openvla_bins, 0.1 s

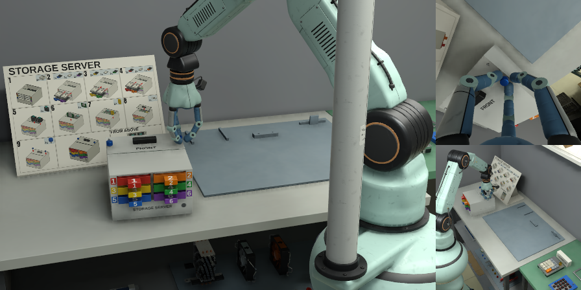R -92 -22 1500, -2 91 42, 47 38 -79, 15, tips 0 -21 147, 10 6 146, -11 8 147. Base. Camera 763, 2 -90 -43

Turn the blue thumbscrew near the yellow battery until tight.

128 128 128 127 167 146 21 128 128 128 127 127 128 128 128 128 128 128 128
